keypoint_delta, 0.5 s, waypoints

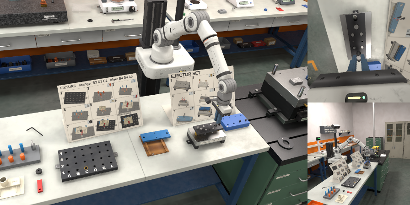R 422 1017 1146, 0 100 0, -34 0 94, 12. Base. Camera 1150, 5 63 78, 100 -8 0

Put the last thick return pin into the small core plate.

R501529500496499512504499489 B500500500
